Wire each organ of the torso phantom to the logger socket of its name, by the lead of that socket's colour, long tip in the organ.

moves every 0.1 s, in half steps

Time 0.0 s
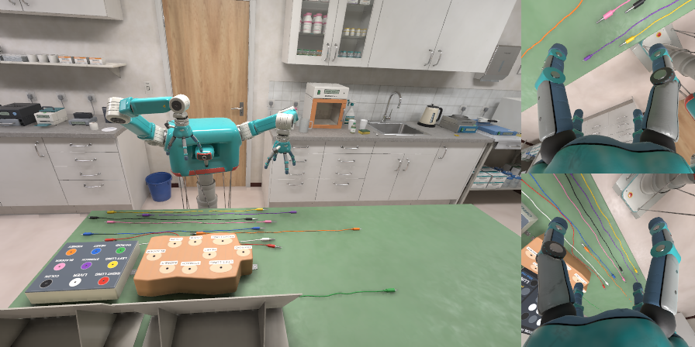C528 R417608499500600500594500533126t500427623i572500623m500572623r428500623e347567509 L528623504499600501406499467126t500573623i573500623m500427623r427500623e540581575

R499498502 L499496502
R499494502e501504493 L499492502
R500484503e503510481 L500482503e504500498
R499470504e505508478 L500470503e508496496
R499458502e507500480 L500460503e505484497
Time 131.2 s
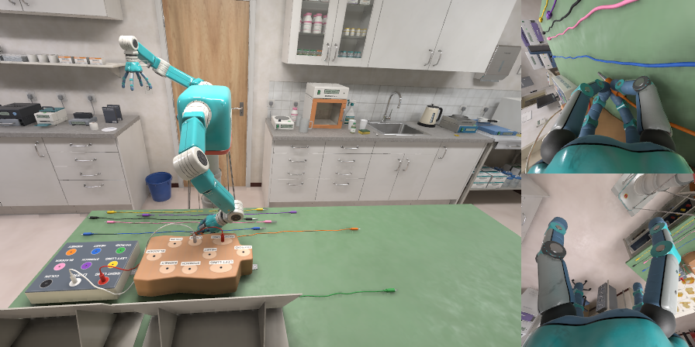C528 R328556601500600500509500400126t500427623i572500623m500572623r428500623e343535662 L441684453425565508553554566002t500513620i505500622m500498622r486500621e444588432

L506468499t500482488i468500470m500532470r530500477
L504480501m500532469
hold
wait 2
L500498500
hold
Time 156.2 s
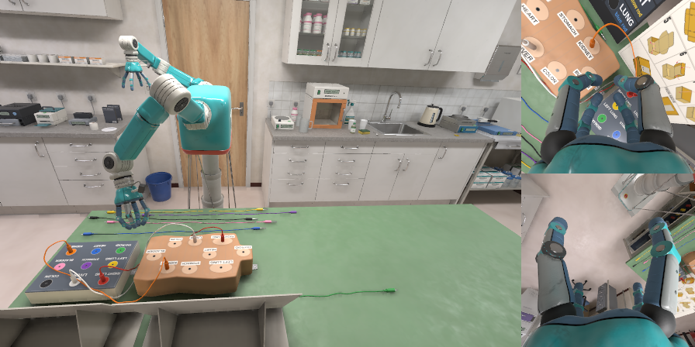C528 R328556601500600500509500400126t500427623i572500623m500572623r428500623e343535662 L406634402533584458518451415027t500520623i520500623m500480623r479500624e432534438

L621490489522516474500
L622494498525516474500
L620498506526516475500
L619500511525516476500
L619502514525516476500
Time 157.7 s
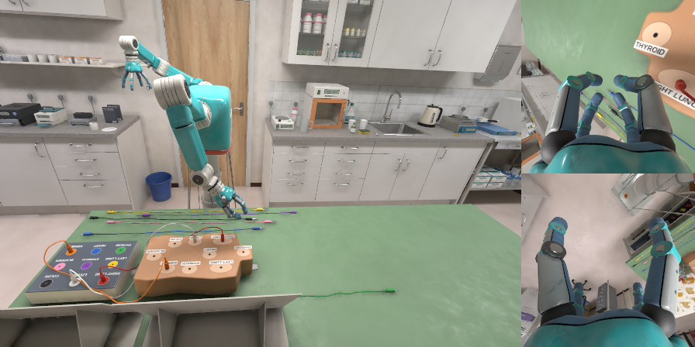C528 R328556601500600500509500400126t500427623i572500623m500572623r428500623e343535662 L488642435567574496468525408027t500520623i520500623m500480623r479500624e433532439

L537532609526510491500
L537534609523510491500
L538540607522508492500
L536546603521506494500
L531554588517506496500
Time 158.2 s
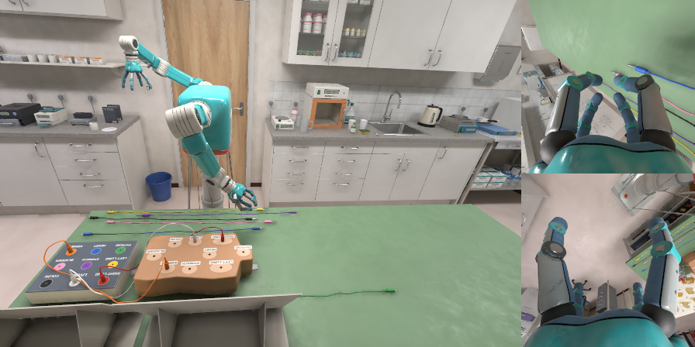C528 R328556601500600500509500400126t500427623i572500623m500572623r428500623e343535662 L499654468574567508464549420027t500520623i520500623m500480623r479500624e442552432

L524558567514504496500
L513554537
L504542514504502498500
L500522503
hold
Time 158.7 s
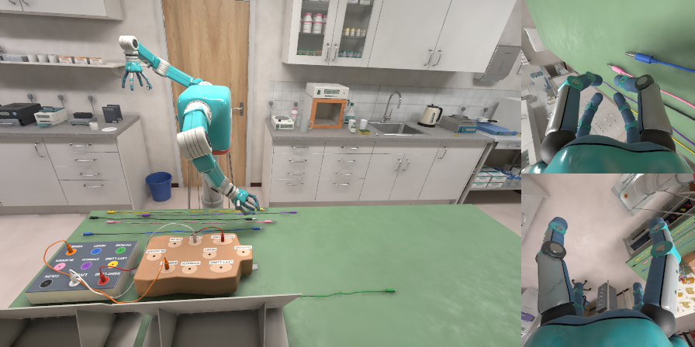C528 R328556601500600500509500400126t500427623i572500623m500572623r428500623e343535662 L502665475575565510463554424027t500520623i520500623m500480623r479500624e449570431

hold
hold
L504514493t500499500i499500500m500501500r501500499
L507532488
L510550482r501500500
L511564478e500550503
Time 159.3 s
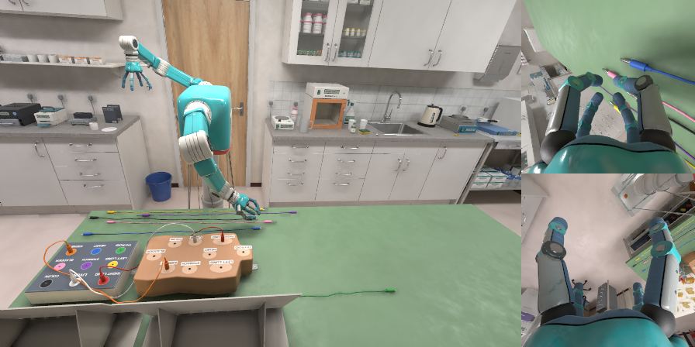C528 R328556601500600500509500400126t500427623i572500623m500572623r428500623e343535662 L503672472575565510463554424025t500519623i519500623m500480623r480500623e450575431

L510564482
L507554488500498500500
L504538493
L501526496
L501518498
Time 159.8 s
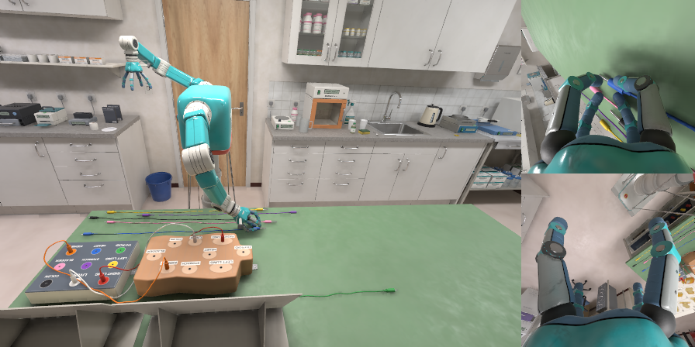C528 R328556601500600500509500400126t500427623i572500623m500572623r428500623e343535662 L504686469575565511464554424025t500519623i519500623m500481623r481500623e451586433

L502512501t500496500i496500500m500504500r505500500
L500506500i495500500m500505500r505500500
L500506500t500502501i495500500m500505500r499500501
L500508500i495500500m500505500r498500500
L498508499i495500500m500505500
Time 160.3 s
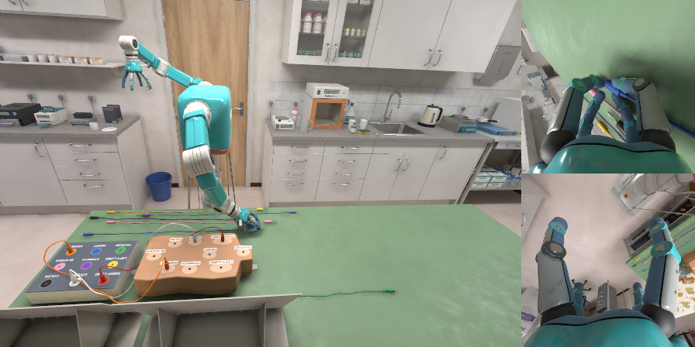C528 R327556601500600500509500400126t500427623i572500623m500572623r428500623e343535662 L504687469575565510464554424018t500517623i515500623m500485623r484500623e451587433

Li495500500m500506500
Li494500500m500506500
Li494500500m500506500
Li494500500m500506500
Lt500501500i497500498m500503498r500500501
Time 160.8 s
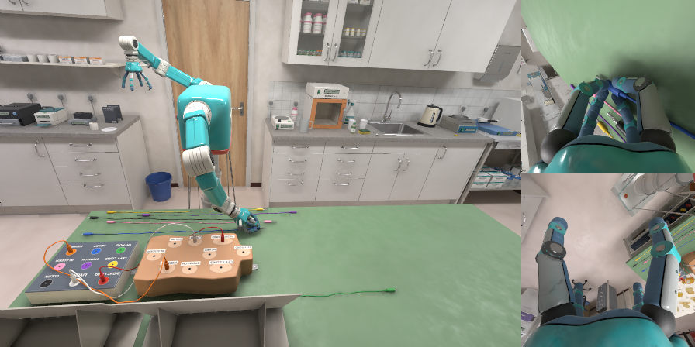C528 R328556601500600500509500400126t500427623i572500623m500572623r428500623e343535662 L504687469575565510464554424011t500517622i508500624m500492624r484500622e451587433

Lt500487494i479500485m500521485r519500490
Lt500475484i465500465m500535465r534500473
Lt500468474i459500450m500540450r541500458
Li460500451m500539452r540500460
Lm500538454
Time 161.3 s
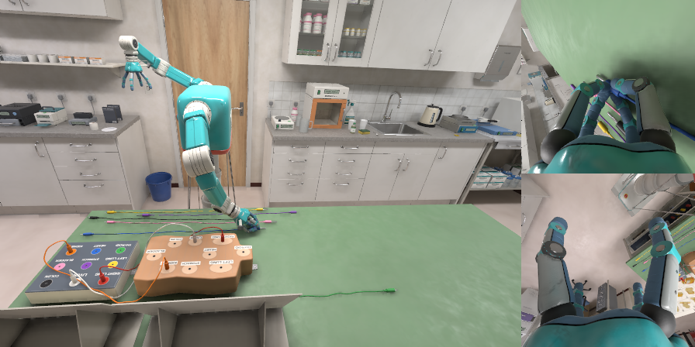C528 R327556601500600500509500400126t500427623i572500623m500572623r428500623e343535662 L504687469576564510465554424003t500513620i505500622m500496621r486500622e451587433

Lt500472477i461500453r540500459
hold
hold
L498502499
L497496497
L496482499
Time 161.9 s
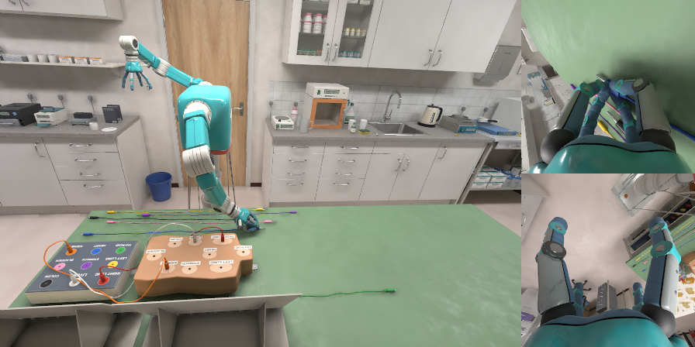C528 R328556601500600500509500400126t500427623i572500623m500572623r428500623e343535662 L504687469575565511464554424003t500513620i505500622m500496621r486500622e451587433

L496470499t500473478i462500455m500537457r539500461
L497464500t500478484i466500465m500533467r535500470
L497464500t500480487i468500471m500530472r532500475
L497476500
hold
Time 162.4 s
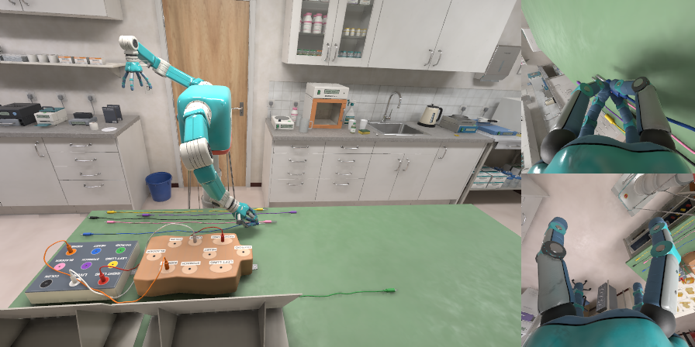C528 R328556601500600500509500400126t500427623i572500623m500572623r428500623e343534662 L503679469575565510464554424003t500513620i505500622m500496621r486500622e450580431

hold
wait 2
L498480499
L494458498504500498500
L488434498512500489500
L484414497521498481500
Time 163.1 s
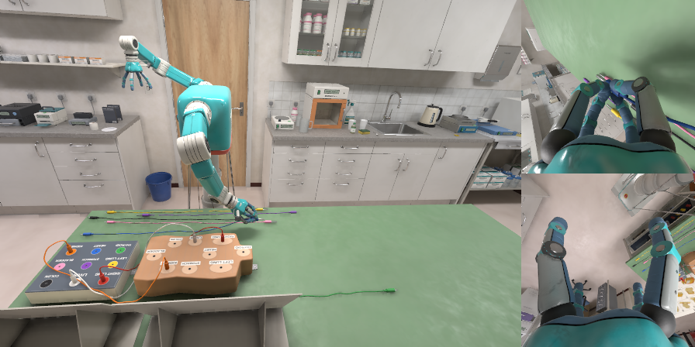C528 R328556601500600500509500400126t500427623i572500623m500572623r428500623e343535662 L501671469577562513466558426003t500513620i505500622m500496621r486500622e447573430

L478400492529492478500
L470394486533484476500t500479485i467500467m500532469r534500472
L461398478537474481500t500476482i464500462m500534464r537500467
L451408472536462494500t500473479i462500456m500537458r539500462
L440430466532454511500t500472477i461500453m500537455r540500459
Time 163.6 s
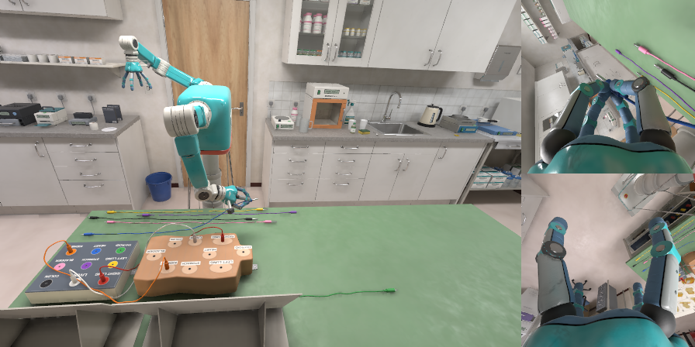C528 R328556601500600500509500400126t500427623i572500623m500572623r428500623e343535662 L491644464580542544489581443003t500513620i505500622m500496621r486500622e439549432

L432452459524450525500
L438466453515450536500
L447474448506450546500
L457478443496456551500
L465480439488462555500
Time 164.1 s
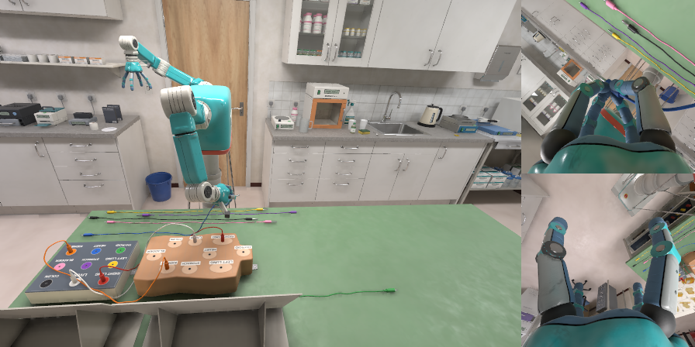C528 R328556601500600500509500400126t500427623i572500623m500572623r428500623e343535662 L475635451535557575483582445003t500513620i505500622m500496621r486500622e438538436

L472480437479468556500t500476482i464500462m500534464r536500467
L479482435471474557500t500480487i468500471m500530472r532500475
L484482435464482556500
L487484434456488552500
L490486434450494547500
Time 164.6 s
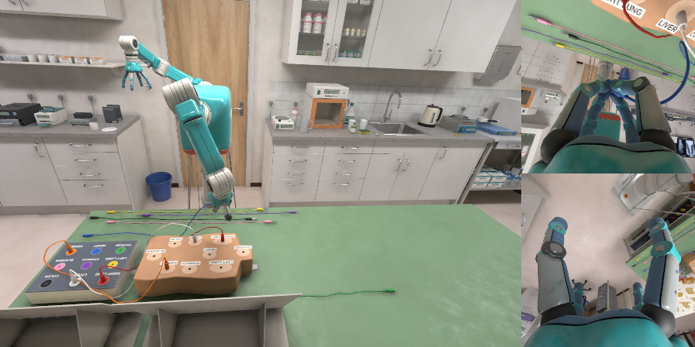C528 R328556601500600500509500400126t500427623i572500623m500572623r428500623e343535662 L468631434488579560463553423003t500513620i505500622m500496621r486500622e440535438

L493488434447498544500
L494492432445502540500
L492500431444504536500
L491516433442506535500e500542479
L493538440445506535500e499574467
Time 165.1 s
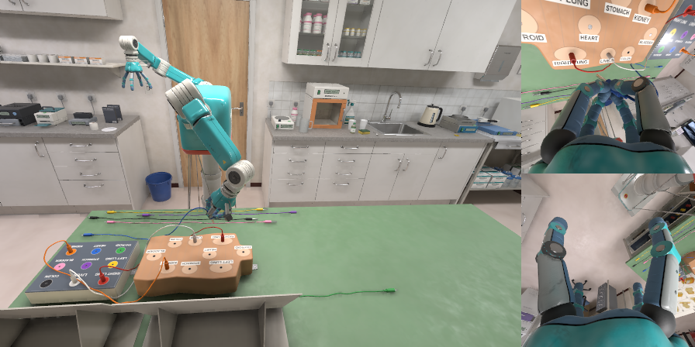C528 R328556601500600500509500400126t500427623i572500623m500572623r428500623e343534662 L465631413453587513452487413003t500513620i505500622m500496621r486500622e442538436

L500570463459502531500t500479484i467500467m500532469r533500472
L502594486474498528500t500476482i464500462m500534464r537500467
L503588497486500520500i464500463m500534465r536500468
L503570500495504512500t500479485i467500467m500532469r533500472
L500546500499504507500t500480486i468500470m500530472r532500475
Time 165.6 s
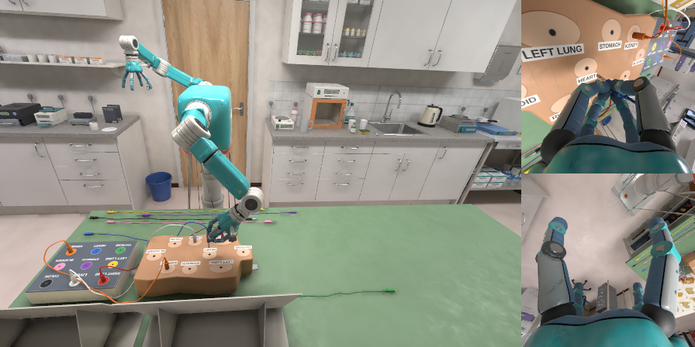C528 R328555601500600500509500400126t500427623i572500623m500572623r428500623e343535662 L465650407436577495456459420003t500513620i505500622m500496621r486500622e447564430

L499530502
L500512500
L502502501500500500500
hold
hold
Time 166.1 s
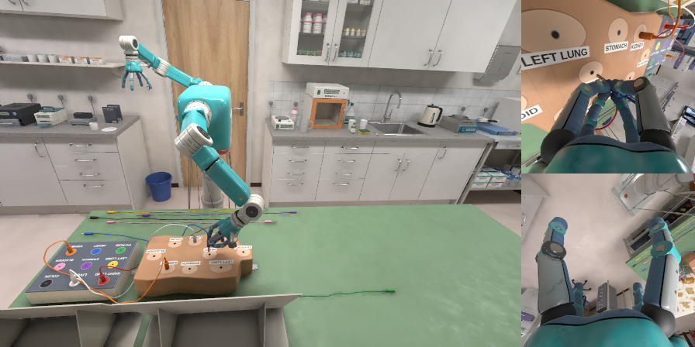C528 R328556601500600500509500400126t500427623i572500623m500572623r428500623e343535662 L464656407434575496456457421003t500513620i505500622m500496621r486500622e448569430

L501506498499500502500
L503514497497500503500
L501514498
L499510502
L497508503
